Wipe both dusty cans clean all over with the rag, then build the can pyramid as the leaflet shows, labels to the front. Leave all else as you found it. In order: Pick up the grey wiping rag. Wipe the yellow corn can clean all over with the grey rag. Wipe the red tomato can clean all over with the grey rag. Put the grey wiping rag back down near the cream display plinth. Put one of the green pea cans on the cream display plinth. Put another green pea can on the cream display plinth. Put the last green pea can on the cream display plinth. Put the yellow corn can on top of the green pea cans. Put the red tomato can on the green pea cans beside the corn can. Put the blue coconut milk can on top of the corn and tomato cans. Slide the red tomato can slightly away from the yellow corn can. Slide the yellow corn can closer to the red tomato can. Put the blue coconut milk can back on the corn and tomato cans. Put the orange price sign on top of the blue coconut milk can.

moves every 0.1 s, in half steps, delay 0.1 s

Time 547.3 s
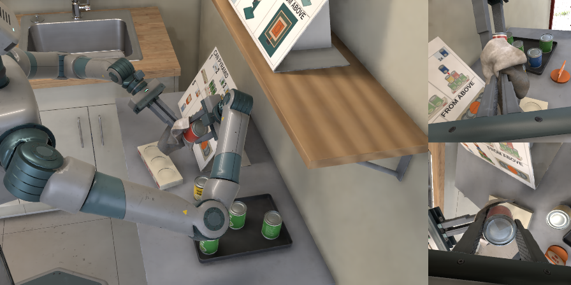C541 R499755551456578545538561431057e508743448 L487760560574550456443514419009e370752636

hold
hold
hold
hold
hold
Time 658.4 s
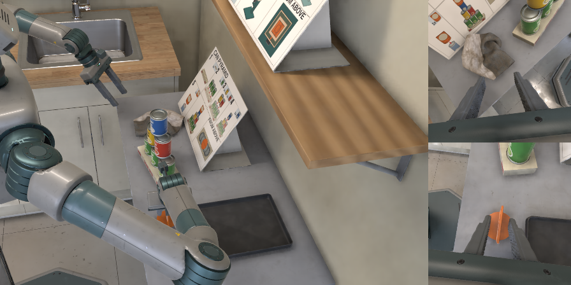C541 R480802505491588546598500521036e506720395 L428775619551586497467517407060e313707644

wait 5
R500498500
hold
hold
R500498500500500500464
hold
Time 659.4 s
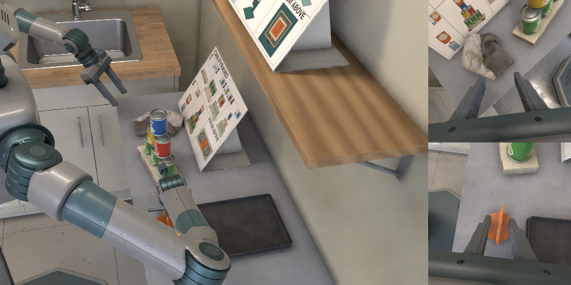C541 R480803506491588546598500521036e506720395 L428775619551586497467517407060e313707644

hold
hold
R499480497
R498448499502498501500
R498408506
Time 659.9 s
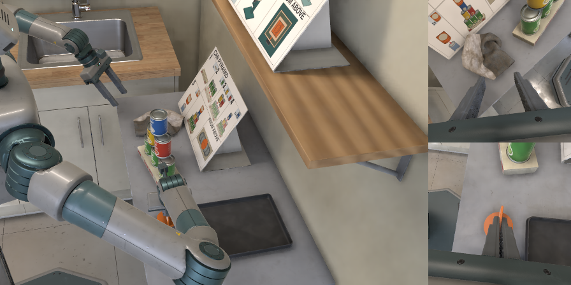C541 R480802506491588546598500521003e506719395 L428775619551586497467517407060e313707644

R497378520502496501500e517438513
R494364540500494500500e530426541
R491364563500490500500
R487368581500488500500
R485372592500488500500
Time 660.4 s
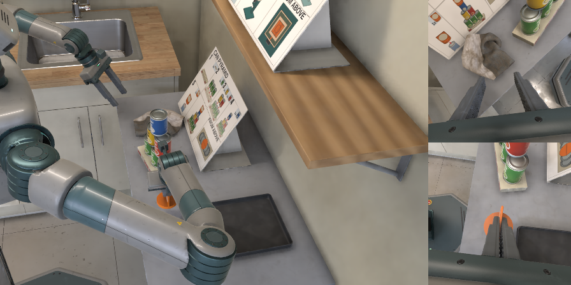C541 R479779512489588546597500524003e511707402 L428775618551586497467517407060e313707644

R481374597500488500500e539426613
R476376598500486500500e530422620
R469378600500486500500e524420618
R465380600500486500500
R460382602500486500500
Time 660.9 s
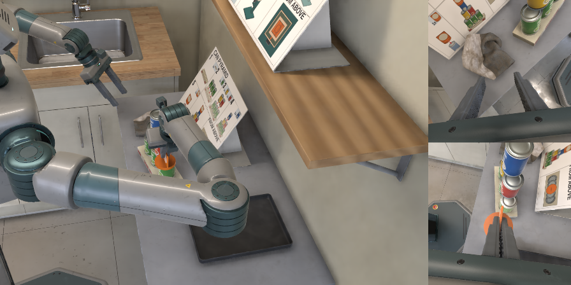C541 R475755531485588544595500532003e517692425 L428775619551586497467517407060e313707644

R456384601502486501500
R449388603502486501500
R443392602502486501500e487432625
R443418601502486501500e484446622
R452460593500486500500
